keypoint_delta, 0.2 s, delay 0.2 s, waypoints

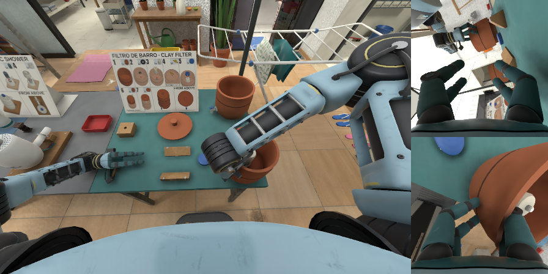R 91 471 179, 27 94 21, 75 -34 57, 0, tips 19 -5 128, 19 11 131, -19 11 132, -19 -5 128. L -282 510 235, 99 -13 4, 10 89 45, 50, tips 18 33 131, 19 -33 131, -19 -32 131, -19 34 131. Base. Camera 589, 0 83 55, 100 0 0

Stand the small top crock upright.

R496502496506498504512493509t500522487i500461470m500461469r500534474 L500500499499496498500503504t500499500i500499500m500500500r500501500 B501500500
